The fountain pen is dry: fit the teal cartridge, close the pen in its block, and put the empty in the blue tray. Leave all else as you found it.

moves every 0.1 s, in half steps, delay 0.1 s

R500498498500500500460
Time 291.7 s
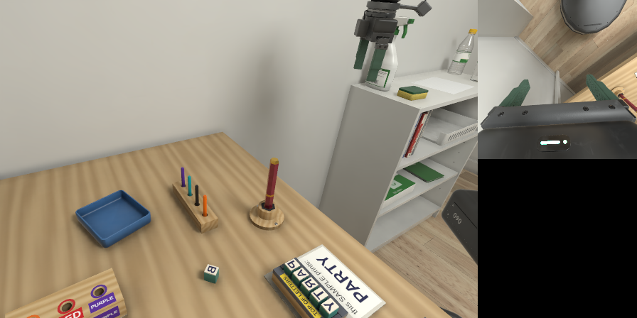C531 R584549433500600500491500400110e628444365

R490500492500506500460
R474504482500514500460
R450508468500526500500
R428512456500538500460
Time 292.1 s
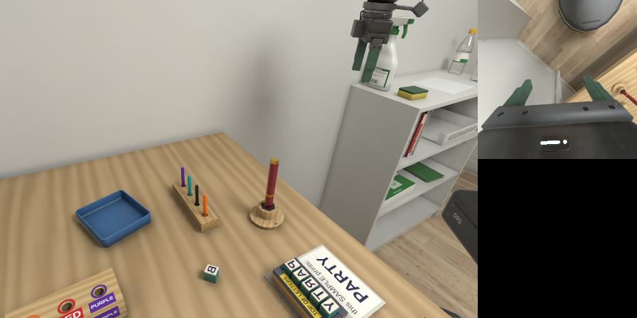C531 R581549432500600500486500401100e627444365

R412514442500546500460
R404512430500552500464
R404510420500554502500
R408506414500556502500
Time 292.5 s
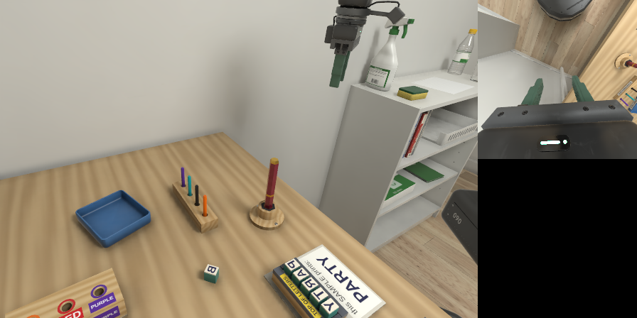C531 R561552419501600500451500413044e619446363

R412504408500556502500
R416506402500556500500
R422508396500556502500
R428512390500556502500
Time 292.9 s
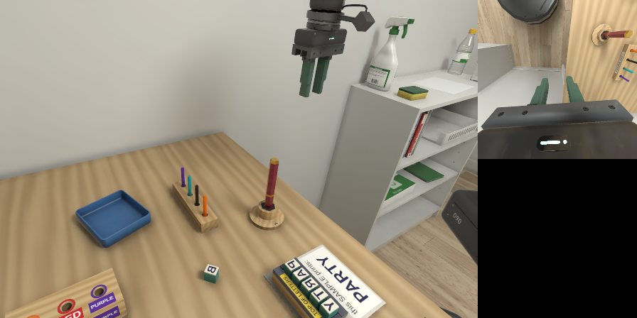C531 R542554399501600501420501440034e611448358

R434518386498556502500
R440524386498554502500
R452528394500550500500
R464530406500542500500
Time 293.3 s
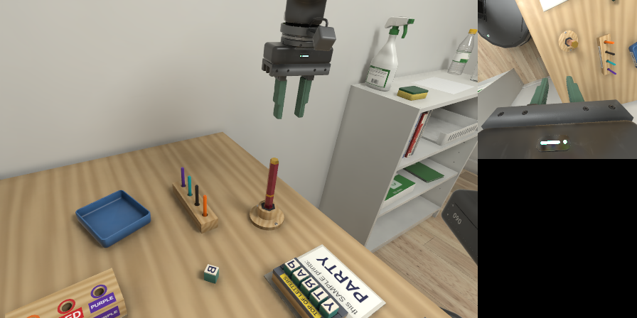C531 R527558376500600500403500476034e603450350

R476526426498532502500
R484518450498522502500
R492510472498512502500
hold
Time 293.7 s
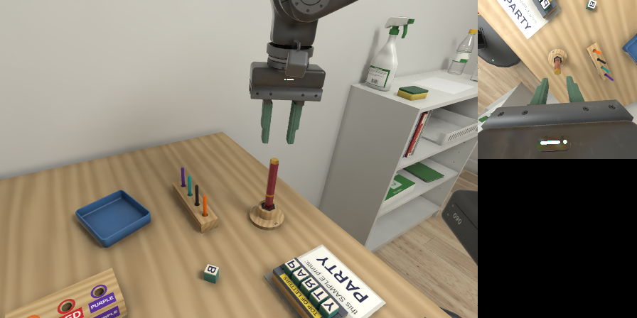C531 R522564362500600500400500497034e597453344

R502500498500502500500
hold
hold
hold
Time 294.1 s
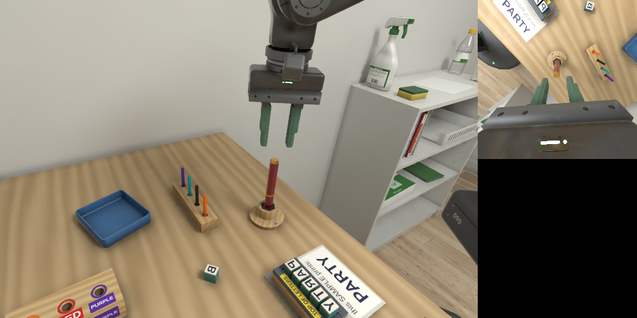C531 R522564361500600500400500498034e597453343

hold
hold
R504496502
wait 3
R502514500
R504530500
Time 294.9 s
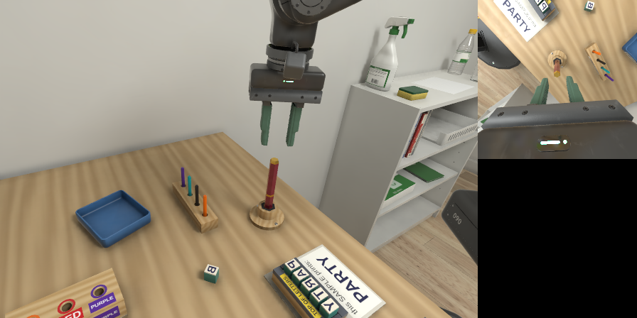C531 R522564361500600500400500498034e597453343

R504542500500498500500
R504544500
R502544500
R502542500
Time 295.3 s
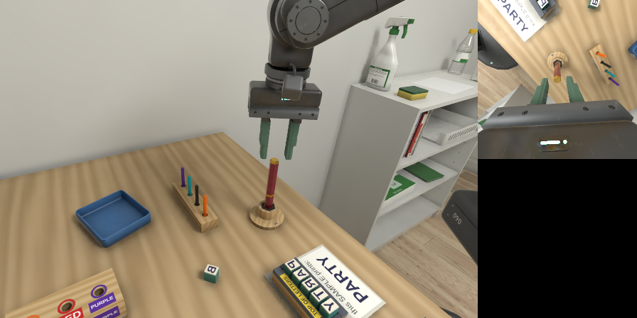C531 R522572361500600500400500498034e593456343

R502536500
R502528500
R502516500
hold
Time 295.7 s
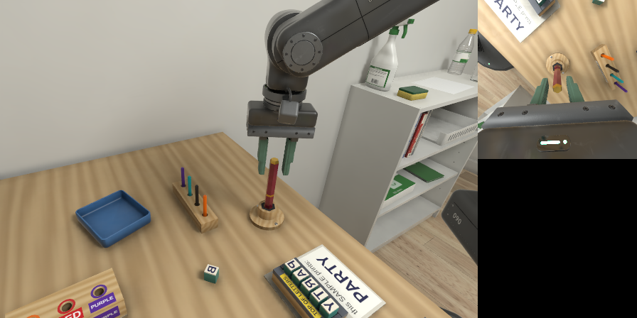C531 R522580361500600500400500498034e588459344

hold
hold
R502498500500500500494
hold
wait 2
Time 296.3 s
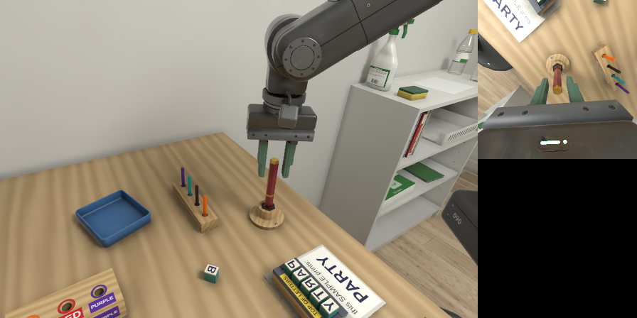C531 R522580361500600500400500498034e588459344

R502498500500500500494
hold
R502500500500500502494
hold
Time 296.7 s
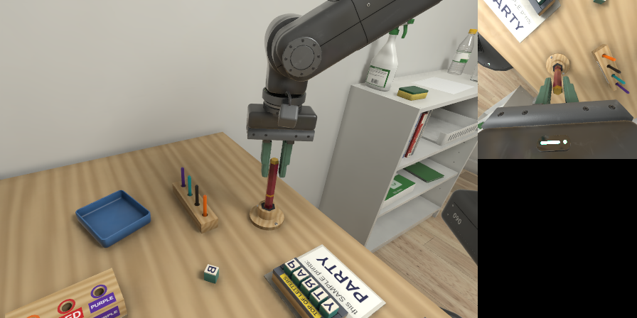C531 R522580361500600500400500498015e588459344

R502498500500500500494
hold
hold
hold
R502498500500476500495
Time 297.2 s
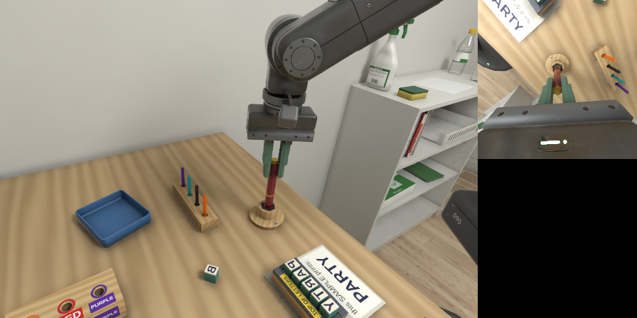C531 R522581361500600500400500498015e588459344

R502498500500434500500
R502498500500404500500
R502498500500394500500
R502496500500392500500
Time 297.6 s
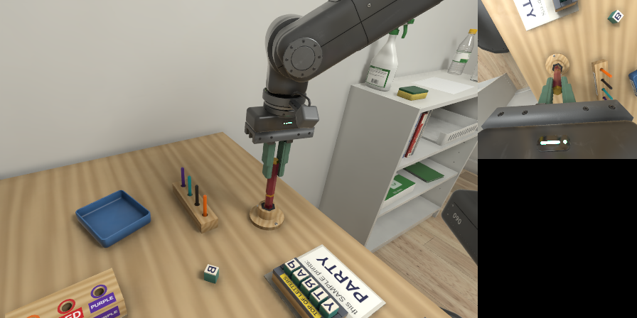C531 R522581361500600500409500458015e588459344

R502496500500392500500
R502496500500392500500
R502496500500392500500
R502496500500392500500
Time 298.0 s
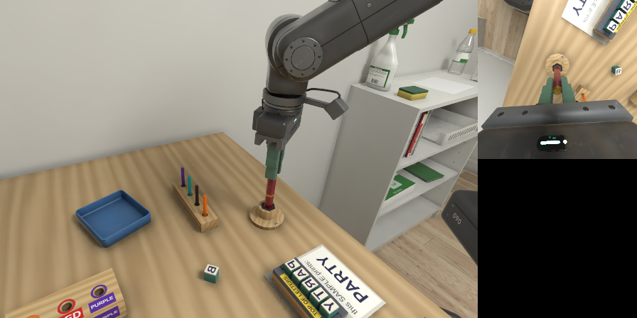C531 R522581361500600500466500406015e588459344

R502496500500392500500
R502496500500392500500
R502496500500392500500
R502496500500392500500
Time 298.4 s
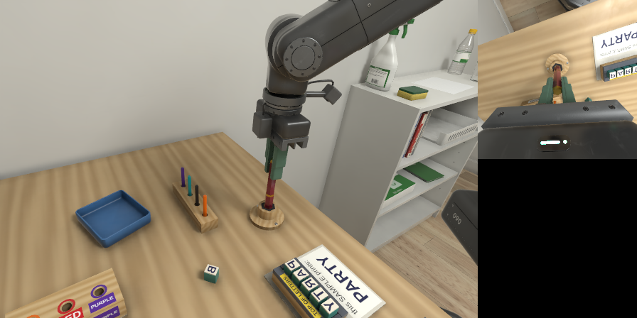C531 R522580361500600500544500410015e588459344

R502496500500392500500
R502496500500392500500
R502496500500392500500
R502494500500392500500
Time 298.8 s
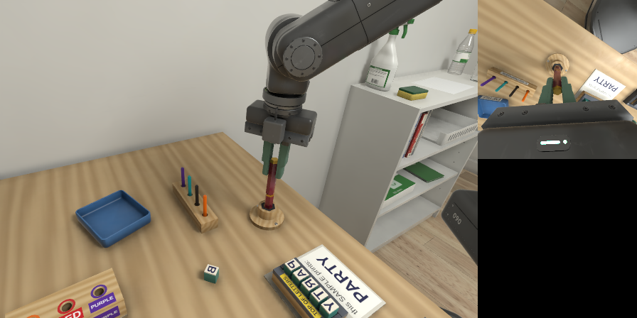C531 R522580361500600500595500468015e588459344

R502494500500392500500
R502494500500392500500
R502494500500394500500
R502494500500394500500
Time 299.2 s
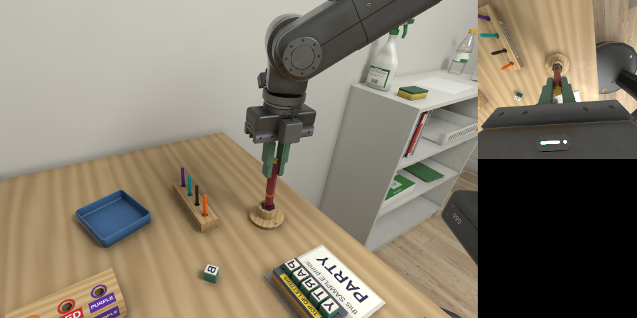C531 R522580361500600500589500546015e588459344

R502494500500392500500
R502494500500414500500
R504494500500458500500
hold
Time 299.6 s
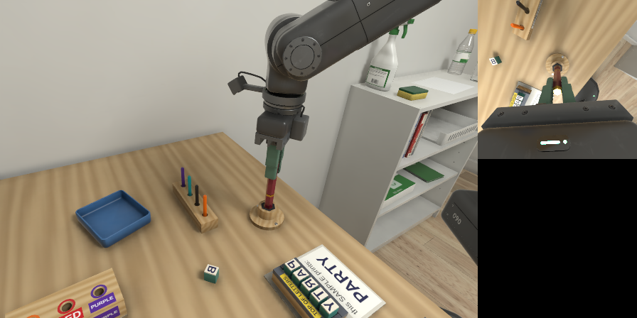C531 R522580361500600500536500593015e588459344

hold
R502498500500500500500
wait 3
R502498500500500500510
R502498500500500500508
hold
hold
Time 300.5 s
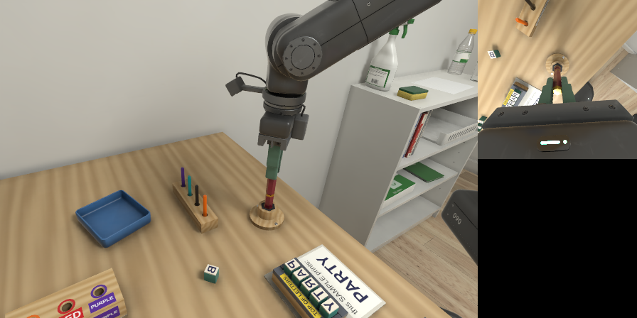C531 R522580361500600500531500595015e588459344

hold
hold
R502498500500504500500
R502498500500536500500
R502496500500578500500
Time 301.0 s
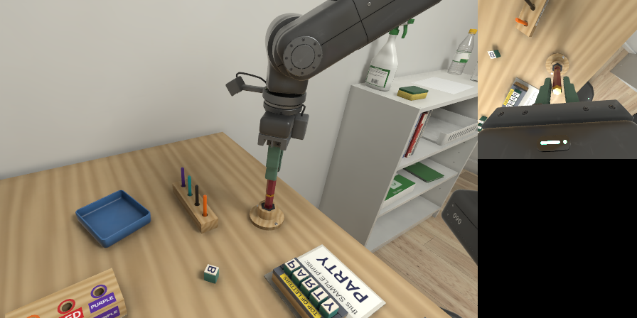C531 R522580361500600500532500595023e588459344

R502496500500602500500
R502498500500608500500
R502498500500610500500
R502498500500610500500
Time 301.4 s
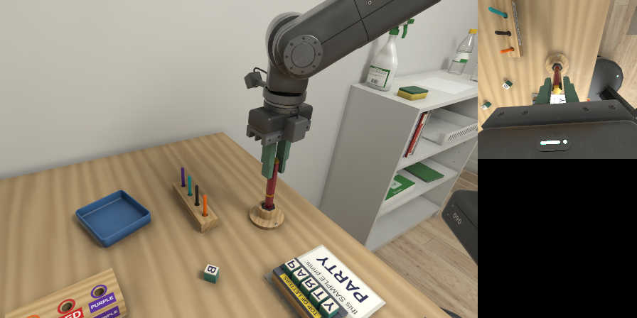C531 R522580361500600500584500555023e589458344

R502498500500610500500
R502500500500610500500
R502500500500610500500
R502500500500608500500
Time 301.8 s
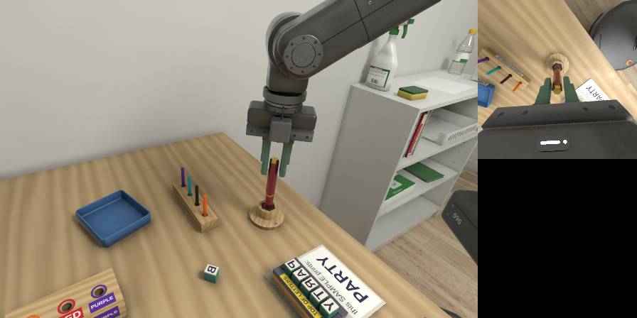C531 R522580361500600500597500477023e589458344

R502498500500608500500
R502498500500610500500
R502498500500610500500
R502500500500610500500
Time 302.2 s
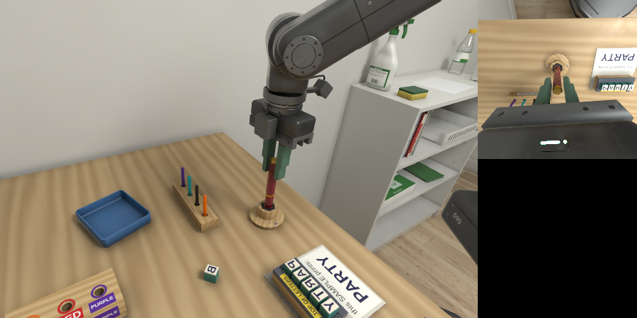C531 R523580361500600500551500414023e589458344

R502500500500608500500
R502498500500608500500
R502498500500610500500
R500498500500610500500
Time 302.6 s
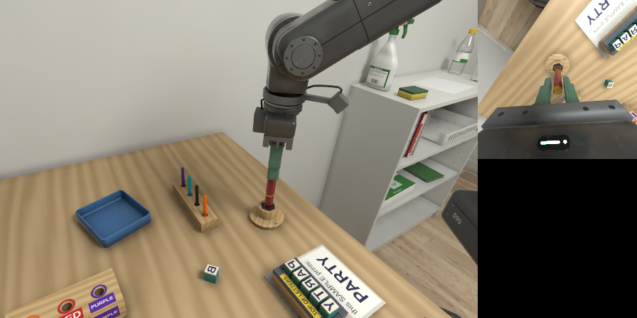C531 R523580361500600500473500404023e588459344

R500500500500610500500
R502500500500610500500
R502500500500608502500
R502498500500608502500
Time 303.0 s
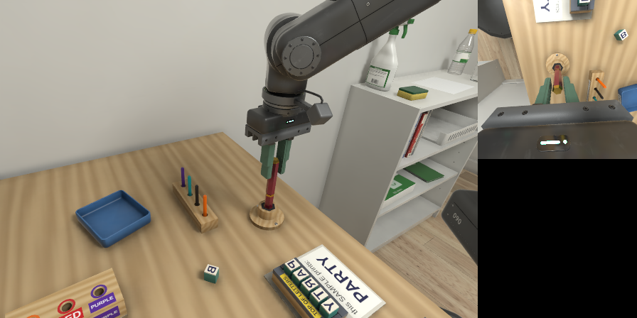C531 R522580361501600500417501444023e588459344

R502498498500610500500
R502498500500610500500
R502500500500610500500
R502498500500606500500
